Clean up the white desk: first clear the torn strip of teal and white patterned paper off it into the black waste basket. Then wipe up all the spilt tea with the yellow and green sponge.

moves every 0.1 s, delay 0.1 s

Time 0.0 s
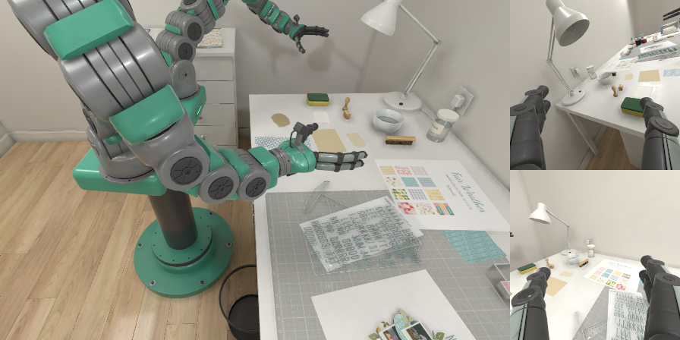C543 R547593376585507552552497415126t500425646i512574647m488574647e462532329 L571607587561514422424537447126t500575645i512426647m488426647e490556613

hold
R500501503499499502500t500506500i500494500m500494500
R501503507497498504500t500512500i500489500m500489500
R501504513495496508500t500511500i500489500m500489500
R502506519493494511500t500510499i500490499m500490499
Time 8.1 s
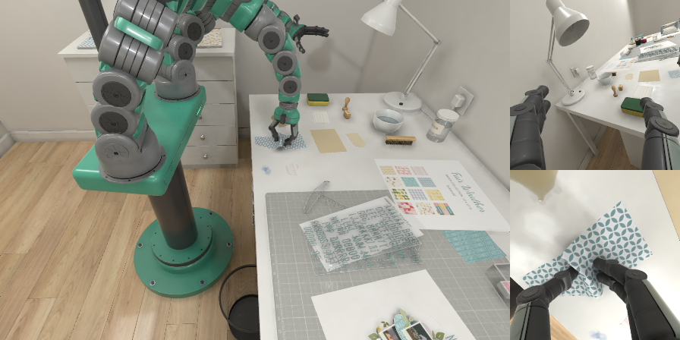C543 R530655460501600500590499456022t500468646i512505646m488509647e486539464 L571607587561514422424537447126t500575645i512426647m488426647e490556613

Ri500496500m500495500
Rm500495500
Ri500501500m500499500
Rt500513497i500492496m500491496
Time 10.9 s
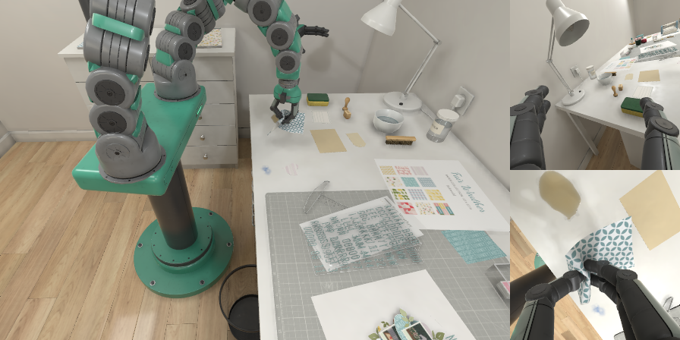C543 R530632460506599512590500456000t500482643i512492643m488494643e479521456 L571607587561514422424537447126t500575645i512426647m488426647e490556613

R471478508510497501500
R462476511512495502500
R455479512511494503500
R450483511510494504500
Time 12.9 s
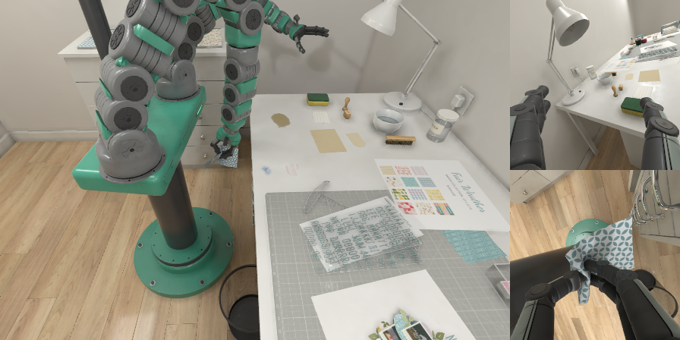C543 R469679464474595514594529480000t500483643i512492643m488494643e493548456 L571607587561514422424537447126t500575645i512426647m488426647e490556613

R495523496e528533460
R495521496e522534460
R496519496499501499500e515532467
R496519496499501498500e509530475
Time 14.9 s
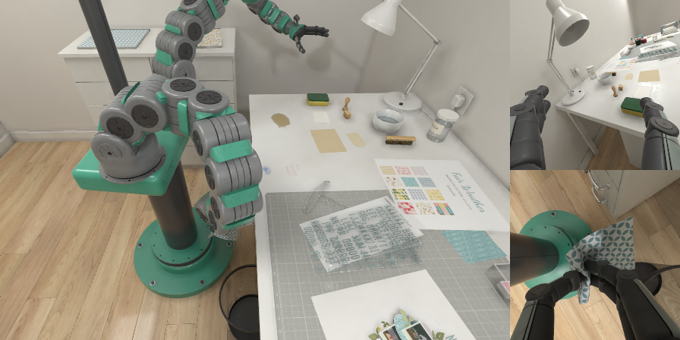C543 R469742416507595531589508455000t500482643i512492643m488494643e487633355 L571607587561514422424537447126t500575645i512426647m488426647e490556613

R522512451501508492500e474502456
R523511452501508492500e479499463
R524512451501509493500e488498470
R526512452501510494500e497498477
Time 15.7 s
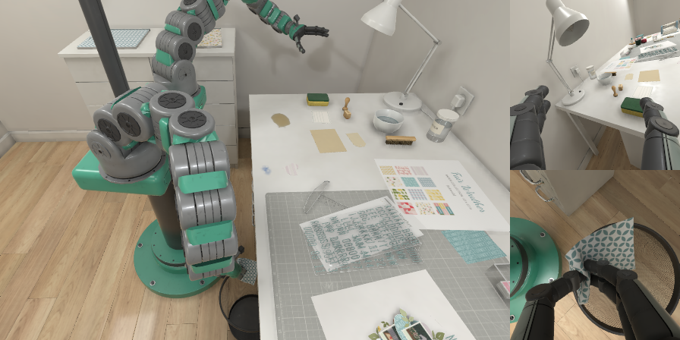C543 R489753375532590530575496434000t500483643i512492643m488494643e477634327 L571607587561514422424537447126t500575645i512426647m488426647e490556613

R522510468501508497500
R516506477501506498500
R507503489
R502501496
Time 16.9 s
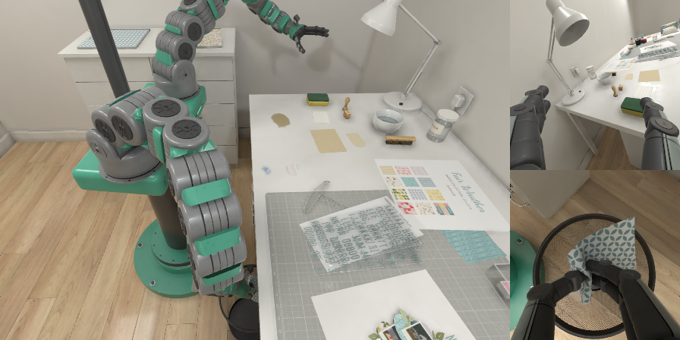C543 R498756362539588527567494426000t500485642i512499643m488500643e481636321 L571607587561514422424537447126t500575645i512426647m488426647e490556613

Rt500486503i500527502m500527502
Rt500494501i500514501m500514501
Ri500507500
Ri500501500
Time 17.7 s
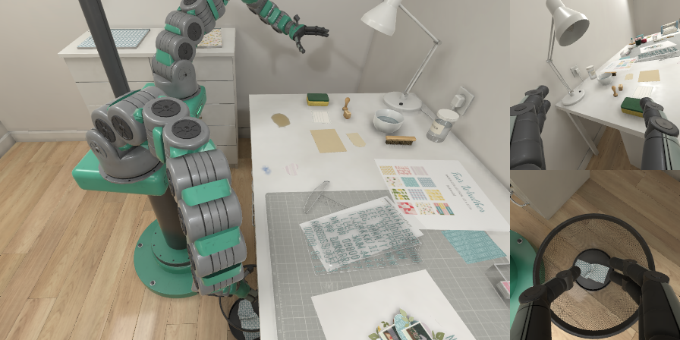C543 R498756362539588527567494426040t500471645i512528646m488528647e481637321 L571607587561514422424537447126t500575645i512426647m488426647e490556613

hold
hold
R499496509503499498500t500498500i500502500m500502500 L501502496500498503500t500498500i500502500m500502500
R499492520505499496500t500493500i500507500m500508500 L503505491501496506500t500493500i500507500m500507500
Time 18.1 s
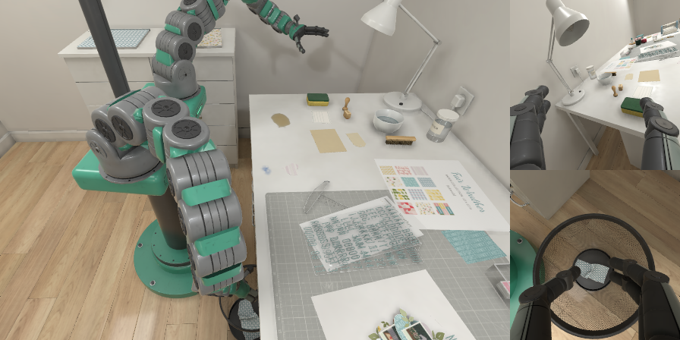C543 R498756363539588528567494426040t500471645i512528646m488528647e481637321 L572607587562514422424537446126t500575645i512426647m488426647e490556613

R497487532508498493500t500487500i500513500m500513500 L505508485501493510500t500488500i500512500m500512500
R496483542511497491500t500483500i500517500m500517500 L505510480501491514500t500489500i500511500m500511500
R495480547512496490500t500484500i500517500m500516500 L505512477502489516500t500491500i500511500m500511500
R493477547512494491500t500489500 L505513475503489516500t500493500i500511500m500511500
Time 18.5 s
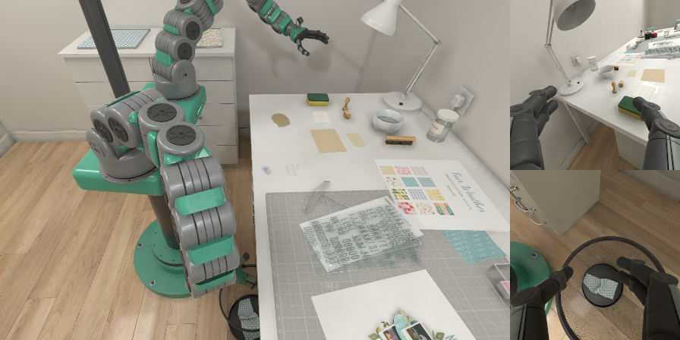C543 R497750377546580539569496428068t500457646i512542647m488542647e477639321 L574610581567525430426526438107t500563646i512438647m488438647e490550607

R490474546512492491500m500506500 L504514474503488515500t500495500i500511500m500511500
R486471544512490492500 L503514472502487515500t500495500i500504500m500504500
R482467538511487493500 L502516471502487515500t500494500i500504500m500504500
R479462531510485494500 L502516470503486514500t500498500i500501500m500501500
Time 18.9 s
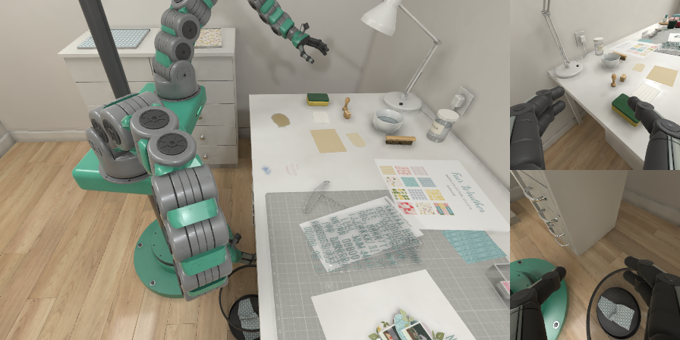C543 R491737399548565559579499438084t500449646i512550646m488550647e472642320 L576618568571543445435511425090t500555646i512448647m488448647e490537592

R478458523509484495500 L500518468503485513500t500495501i500509500m500509500e500485466
R478454517508483496500 L498516468502484512500t500501500i500501500m500501500e497489469
R479450510507483496500 L497518467503484511500t500497500e492496474
R482451505506484497500e513458493 L496517467503485510500t500486499i500508500m500508500e486505481
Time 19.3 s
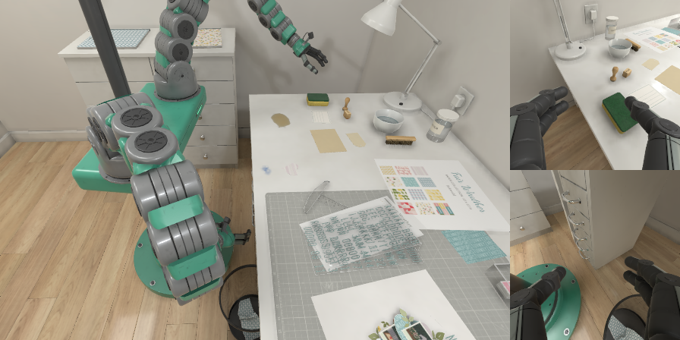C543 R482717407536556575590499457084t500449646i512550646m488550647e472631315 L575626555574556463453504412084t500553646i512452647m488452647e488534580

R487464502504488499500 L497512476503488508500t500498499i500499500m500499500e484511491
R493478500502492499500 L497507486502493505500t500495500i500504500m500504500
R495486500502495499500 L496505490501496504500t500505500i500495500m500495500
R496487500502496499500 L496505490501497504500
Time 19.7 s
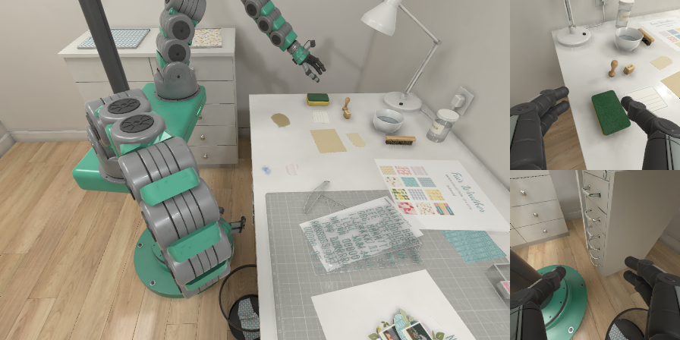C543 R478707407528553580595498468084t500448646i512550646m488550647e475621315 L574630548573563473463503407075t500547646i512455647m488455647e482539579

R497486499501497500500 L498506491502496503500e478532503
R497486499501496500500 L498507492502496503500e486524499
R497487500501496499500 L499507493502495503500e499509494
R497484500501496499500 L497507492502495503500e507498492
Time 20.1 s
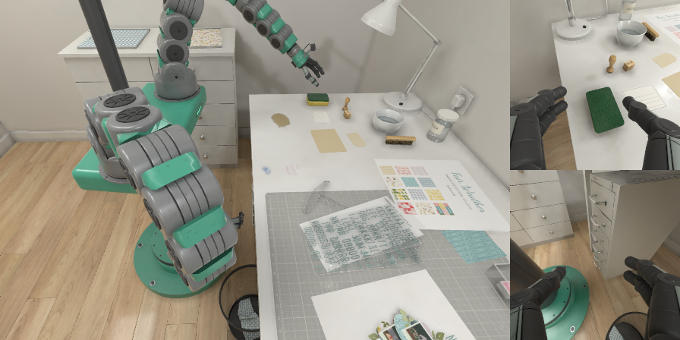C543 R476701407524551582596499473084t500448646i512550646m488550647e478615316 L573632544572566478468503405081t500550646i512451647m488451647e474549579

R496475499501495499500 L495509490504493501500e507500490
R495468497502493499500 L495510488506491500500e505508489
R495462497502492499500 L496509486506490499500e505514488
R496455496502491499500 L496508489505491499500e505514490
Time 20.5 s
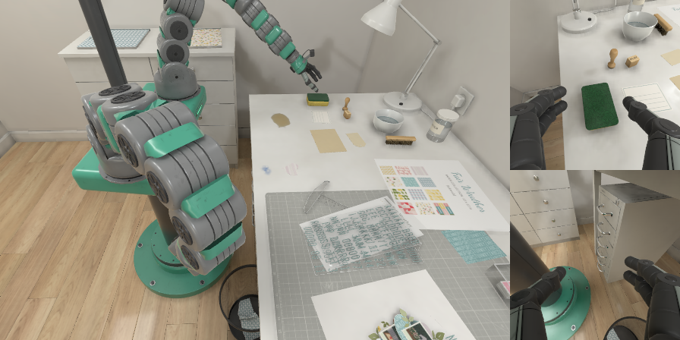C543 R474687406516550585598497483084t500448646i512550646m488550647e484599320 L571636540573568492481510402082t500550646i512451647m488451647e477553575

R497448496503491498500 L496506491504494499500e505510492
R498447495503491498500 L498503497e504504496
R500453496503493499500 L499501499501499500500e502501498
R500464496502495499500 L500500499e501500499
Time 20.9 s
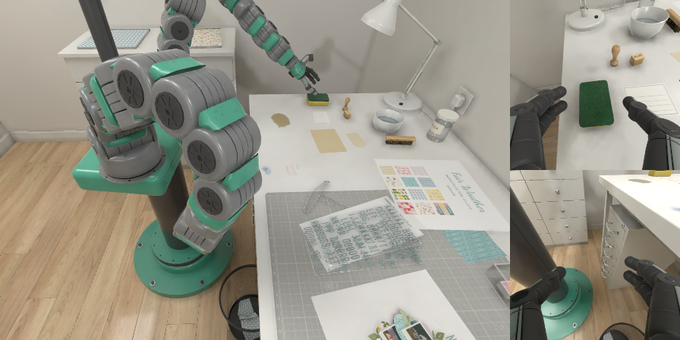C543 R473669405508549587600496493084t500448646i512550646m488550647e490580329 L570638538574567499486514402082t500550646i512451647m488451647e478556573

R500476498502496499500 Le501500500
R501488499
hold
hold
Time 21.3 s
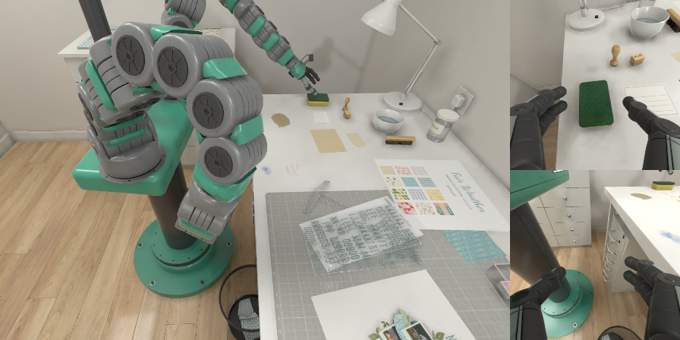C543 R473660404504547588600495498084t500448646i512550646m488550647e493568337 L570638538574567499487514402082t500550646i512451647m488451647e478556573

L504506500e507500499
L508512501500501500500e514501498
R500500500 L510516501e517504497
L509517502e516507497
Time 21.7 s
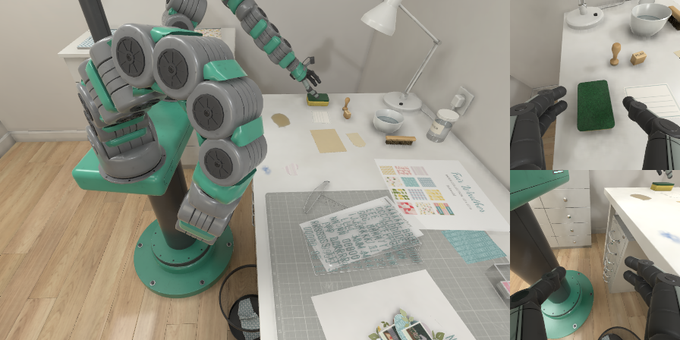C543 R473660404504547588600495498084t500448646i512550646m488550647e493569337 L572642537574567498485513402082t500550646i512451647m488451647e483557572

L507518502e514509498
L504519501e512510499
L501517500e510510500
L500514500e507508500
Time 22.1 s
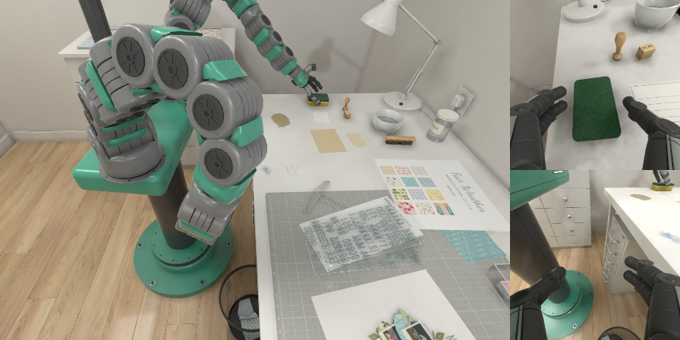C543 R473660404504547588600495498084t500448646i512550646m488550647e493569337 L574649538574567498486513402082t500550646i512451647m488451647e487560571

L500508500e504505500
Le502502500
hold
Lt500493500i500505500m500505500
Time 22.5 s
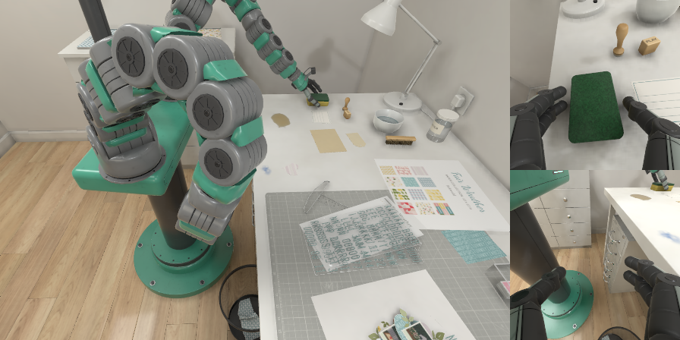C543 R473660404504547588600495498084t500448646i512550646m488550647e493569336 L574652538574567498486514402082t500550646i512451647m488451647e488563571

Lt500488500i500510500m500510500
Lt500488500i500511500m500511500
Li500511500m500511500
Lt500492500i500512500m500512500
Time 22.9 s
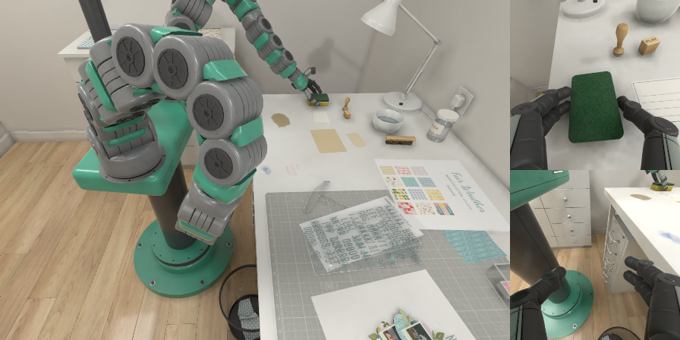C543 R473660404504547588600495498084t500448646i512550646m488550647e493569337 L574652538574567498486514402062t500539646i512460647m488460647e489562571

Lt500489500i500512500m500512500
Lt500494499i500504499m500504499
Lt500494499i500504499m500505499
Lt500492498i500506499m500507499
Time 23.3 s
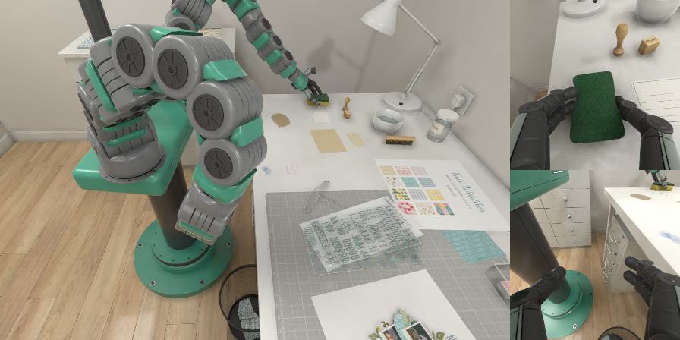C543 R473660404504547588600495498084t500448646i512550646m488550647e493569337 L574652538574567499486514402051t500534646i512467647m488466647e488562571

Lm500508499
Li500506499
hold
Lt500494499m500506499
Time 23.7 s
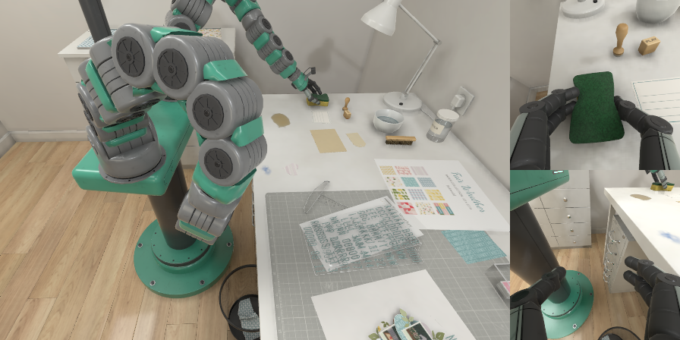C543 R473660404504547588600495498084t500448646i512550646m488550647e493569337 L574652538574567499486514402045t500531645i512470647m488468647e489562571

Li500504499
hold
L500495500m500506499e501493499
L500486499500501500500e503480496
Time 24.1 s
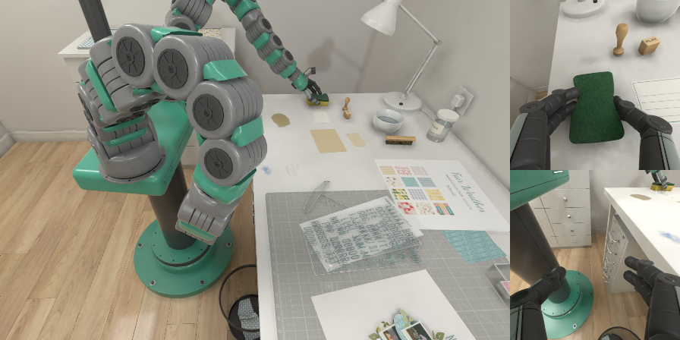C543 R473660404504547588600495498084t500448646i512550646m488550647e493569337 L574652538574567499486514402044t500531645i512471646m488469647e489562571

L496481495500505500500e500473497
L489480490500510500500e491477502
L484486486500515500500i500504500e484486509
L481492483499518500500e483494512
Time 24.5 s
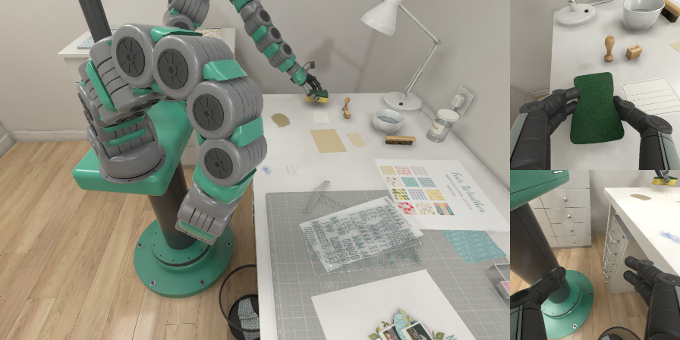C543 R473660404504547588600495498084t500448646i512550646m488550647e493569337 L571644535574567491476514404043t500531645i512471646m488469647e488554570

L480496483500519500500t500494499
L480497482500519500500m500506499
L479498481499519500500
L479498481499519500500i500504499
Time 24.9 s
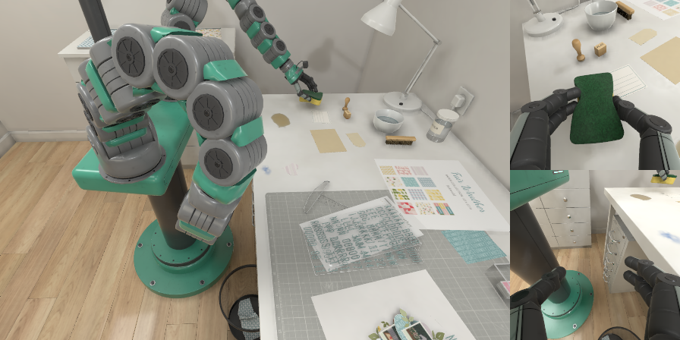C543 R473660404504547588600495498084t500448646i512550646m488550647e493569336 L563642527569567473452514413042t500530645i512472647m488470647e481552575

L478499480500520500500t500494499m500506499
L478500479500520501500
L477501478500519501500
L476502477499519500500m500506499
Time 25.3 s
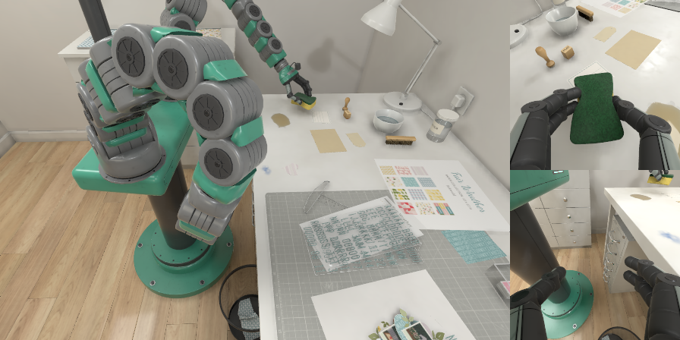C543 R473660404504547588600495498084t500448646i512550646m488550647e493569337 L553642517559567455430514430041t500529645i512473646m488470647e476552578

L475503477499520500500
L475504476500520500500
L474505474500519501500
L473505473500519501500
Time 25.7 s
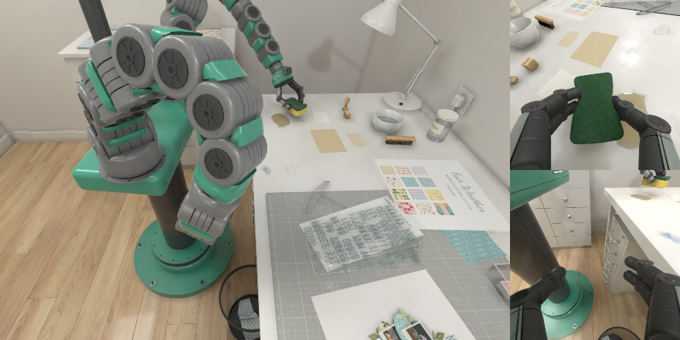C543 R473660404504547588600495498084t500448646i512550646m488550647e493569337 L542643507545567441414514451041t500529645i512473646m488470647e475555580

L473506473500519501500
L475506474500518500500
L478506477499515500500
L483504483499511500500
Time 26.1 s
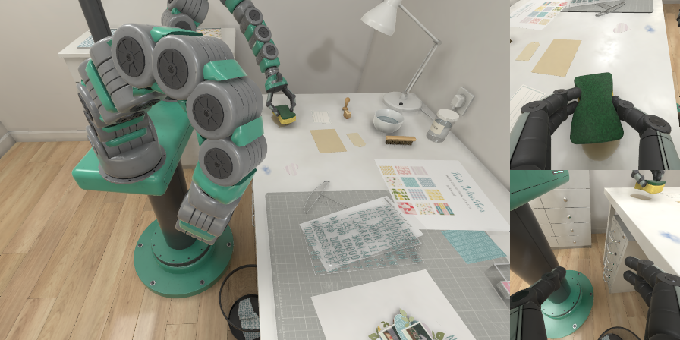C543 R473660404504547588600495498084t500448646i512550646m488550647e493569337 L530646495527567431404514476041t500529645i512473646m488470647e478557578

L490503490500507501500
L496501496
hold
hold
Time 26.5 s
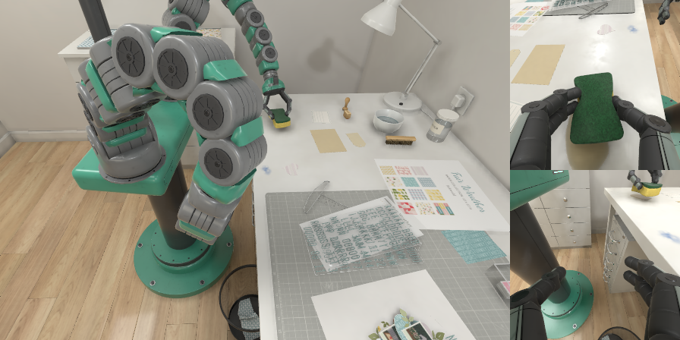C543 R473660404504547588600495498084t500448646i512550646m488550647e493569337 L527646492522567429403513482041t500529645i512473646m488470647e480558577

hold
L500507500
L500514500
L499516503e505512503
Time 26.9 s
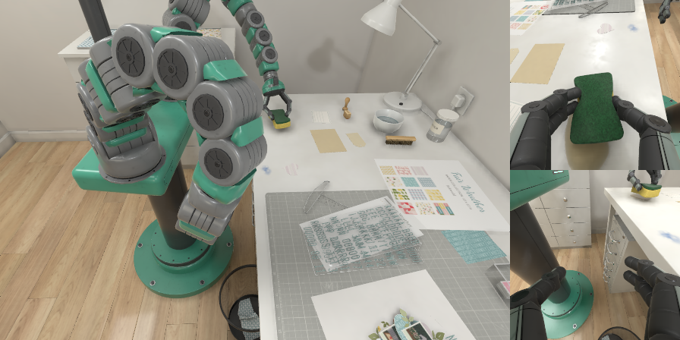C543 R473660404504547588600495498084t500448646i512550646m488550647e493569337 L527648492522567429402513482041t500529645i512473646m488470647e480559577

L498513507e502508505
L496508514e495504508
L494503519e489501511
L493501522e487497512
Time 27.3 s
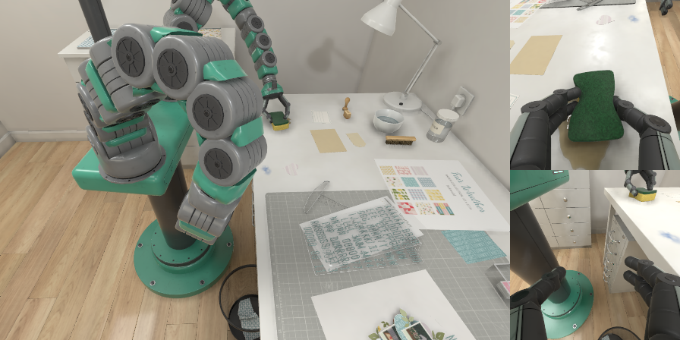C543 R473660404504547588600495498084t500448646i512550646m488550647e493569336 L526653496522567429403513482041t500529645i512472646m488470647e481563579

L492501523e489496512
L493501523e489496511
L496501522e490498510
L505501516e499497505
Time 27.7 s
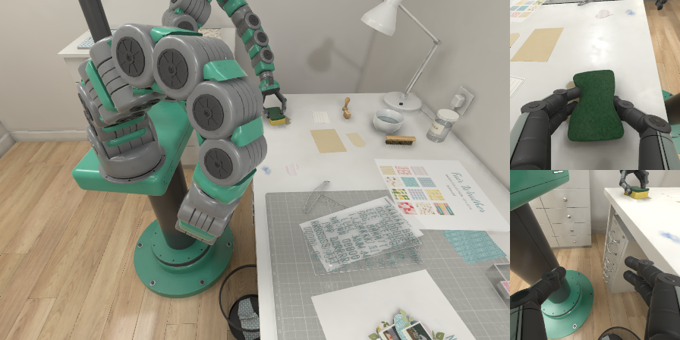C543 R473660404504547588600495498084t500448646i512550646m488550647e493569336 L523653505522567429403514482041t500529645i512472646m488470647e475561584

L512500509e510496499
L515500497e516497493
L513501486e517500490
L509501478e516502488
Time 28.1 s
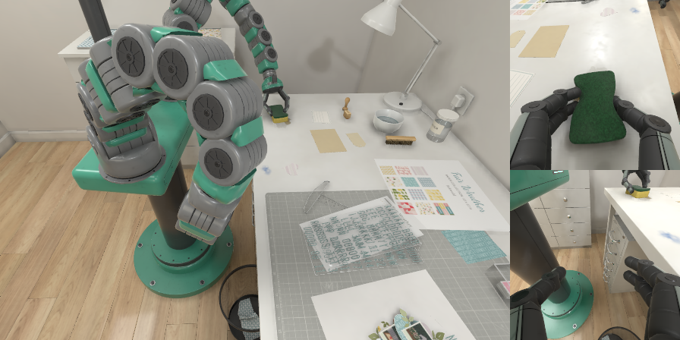C543 R473660404504547588600495498084t500448646i512550646m488550647e493569337 L527653507522567429402513482041t500529645i512472646m488471647e477560584

L507501476e515502487
L507500475e515502487
L508500477e515502487
L513501484e515502488
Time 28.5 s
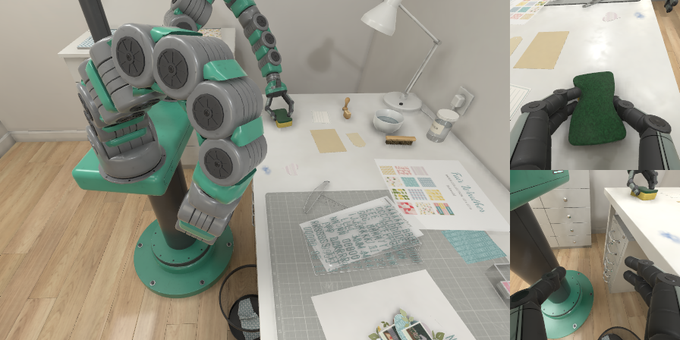C543 R473660404504547588600495498084t500448646i512550646m488550647e493569337 L531653497522567429402513482041t500529645i512472646m488471647e485560578

L516501494e514501491
L512501506e508498498
L505501515m500505499e499498506
L498501521e490501511
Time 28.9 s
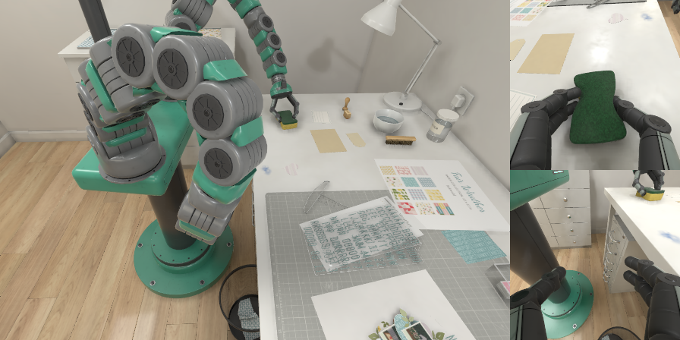C543 R473660404504547588600495498084t500448646i512550646m488550647e493569337 L536653497522567429402513482041t500529645i512472646m488471647e489560576

L494500523
L493500523
L494500523
L494495520
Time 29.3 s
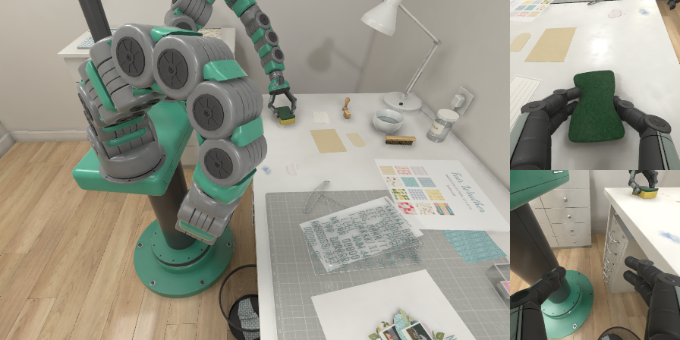C543 R473660404504547588600495498084t500448646i512550646m488550647e493569336 L534653506522567429403513482041t500529645i512472646m488471647e484560581

L495489516
L501482511500498500500
L509478509500493500500
L518482511500488500500
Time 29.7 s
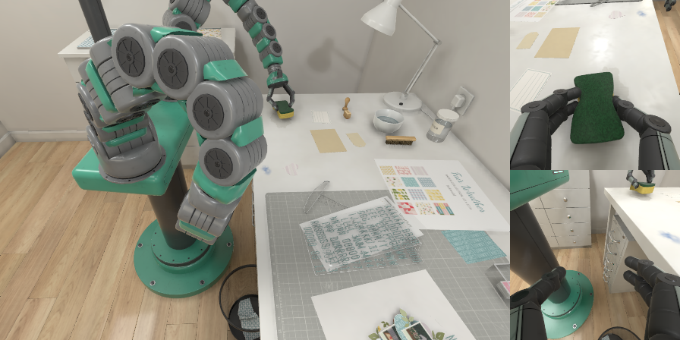C543 R473660404504547588600495498084t500448646i512550646m488550647e493569337 L533647513524567430403513480040t500529645i512473646m488471647e479556584

L524490515500483500500
L526496517500481500500
L526497517500480499500
L525498516500480499500
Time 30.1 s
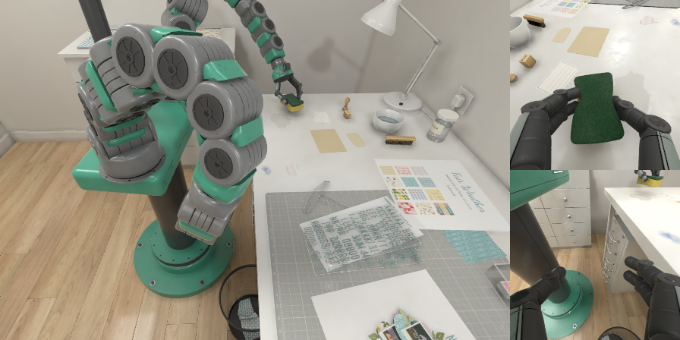C543 R473660404504547588600495498084t500448646i512550646m488550647e493569337 L543643519540567438410513457040t500529645i512473646m488471647e476552583

L524500515500480500500
L523501514500480500500t500494499
L522502513500479499500
L520503512500479499500
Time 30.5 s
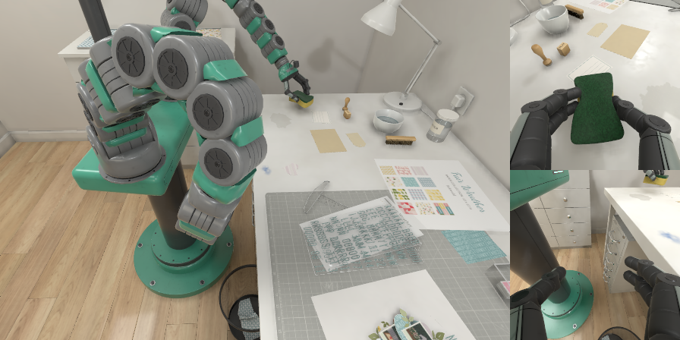C543 R473660404504547588600495498084t500448646i512550646m488550647e493569337 L554643526556567451426513434040t500529645i512473646m488471647e475552583

L520504511500480500500
L520504512500480500500i500504500
L519505511500480500500
L519506511501480500500e512507489
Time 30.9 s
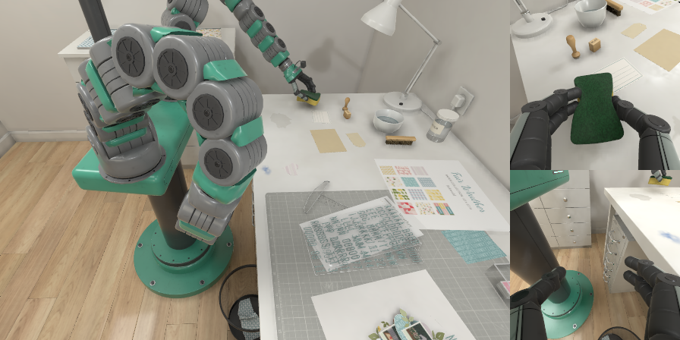C543 R473660404504547588600495498084t500448646i512550646m488550647e493569337 L563644531567567469448513416040t500529646i512473646m488471647e477555580

L519506510501480500500i500504499m500506499e518503485
L519505509501480499500e522501483
L517505508500481499500t500494499e523500482
L514504506500485499500e520499484
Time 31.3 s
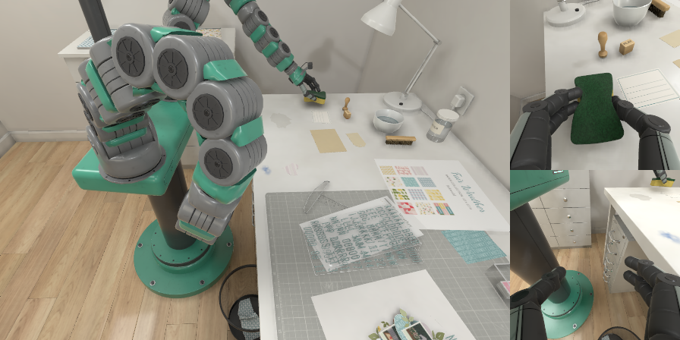C543 R473660404504547588600495498084t500448646i512550646m488550647e493569337 L571646536573567489473513405039t500529646i512474646m488471647e483557575

L509502504500490500500
L505501501501495500500
hold
L500500500
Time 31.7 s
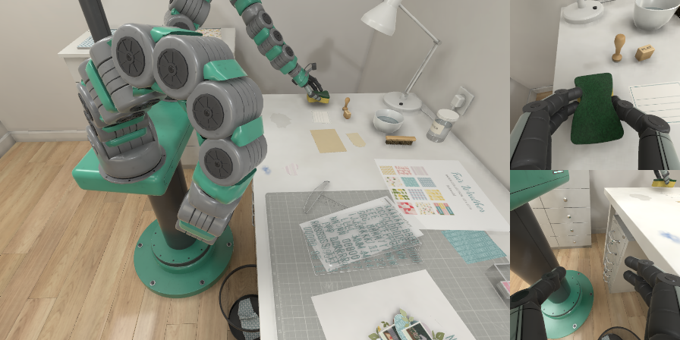C543 R473660404504547588600495498084t500448646i512550646m488550647e493569337 L574647538574567498485513402039t500528646i512474646m488471647e489556570

hold
hold
hold
L500505500e503503499
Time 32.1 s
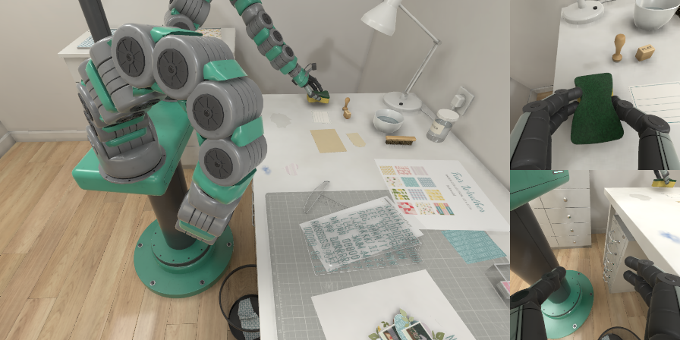C543 R473660404504547588600495498084t500448646i512550646m488550647e493569337 L574647538574567498485514402039t500528646i512474646m488471647e489556570

L500509500e505505499
L500511500e506507499
L500509500e505506499
L500506500e503503499
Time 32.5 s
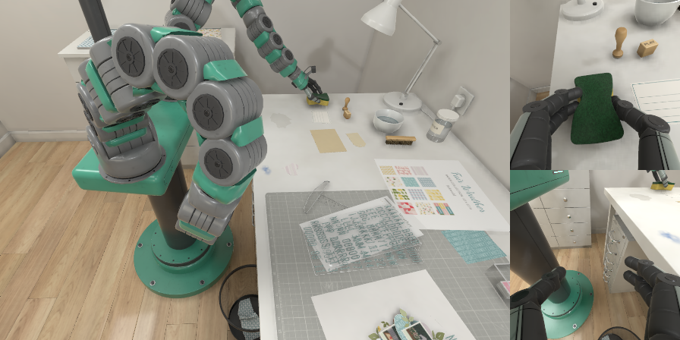C543 R473660404504547588600495498084t500448646i512550646m488550647e493569337 L574651538574567498485514402039t500528646i512474646m488471647e491558570

hold
hold
hold
Lt500496499i500501500m500504499
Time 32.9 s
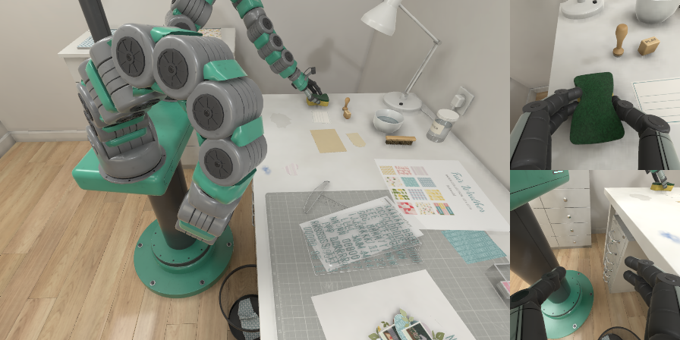C543 R473660404504547588600495498084t500448646i512550646m488550647e493569337 L574652538574567498485514402039t500528646i512474646m488471647e492559570

Lt500506500i500492501m500494500
Lt500518500i500481500m500484500
Lt500520500i500480500m500482500
Lt500517499i500482499m500483499
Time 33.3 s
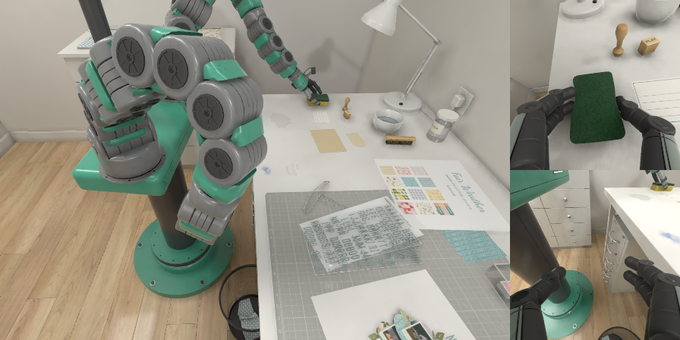C543 R473660404504547588600495498084t500448646i512550646m488550647e493569337 L574652538574567498485514402061t500539646i512462647m488462647e492559570

Lt500508499i500491499m500491499
Li500497500m500497500
Lt500499500
L499495500
